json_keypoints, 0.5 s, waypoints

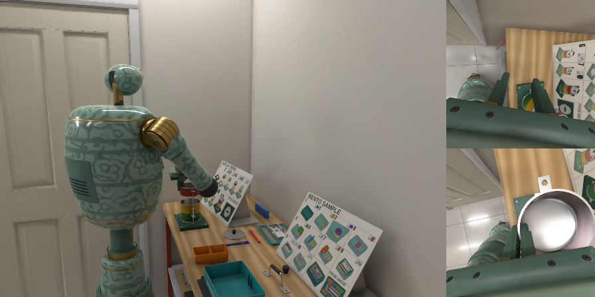R 385 17 1045, 22 30 -93, 81 -59 0, 4. L 426 225 1118, 39 -1 -92, 61 -75 27, 39. Base. Camera -785 -1116 1539, 80 58 -17, 59 -81 0
{"right": {"points": [358.4, -18.6, 1156.3, 375.0, 24.4, 1044.9, 394.5, 10.2, 1044.9]}, "left": {"points": [378.9, 226.2, 1228.9, 443.9, 202.8, 1126.4, 407.7, 247.1, 1110.5]}, "base": [0.0, 0.0, 0.000]}

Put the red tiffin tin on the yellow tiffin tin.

{"right": {"points": [357.8, -19.2, 1147.1, 376.4, 22.6, 1035.7, 392.8, 10.6, 1035.8]}, "left": {"points": [379.0, 226.3, 1229.1, 444.0, 202.8, 1126.6, 407.8, 247.1, 1110.7]}, "base": [0.1, 0.0, 0.000]}
